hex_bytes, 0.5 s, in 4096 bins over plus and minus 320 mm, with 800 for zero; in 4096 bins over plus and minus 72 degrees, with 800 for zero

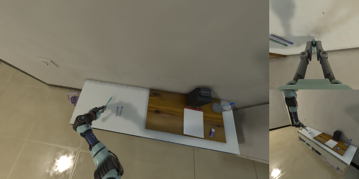R -247 823 160, 30 79 54, -87 0 50, 10. Base. Camera 865, 0 93 36, 100 0 0

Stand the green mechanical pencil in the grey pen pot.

5BC6086BA7F1800A6FFFF800800800
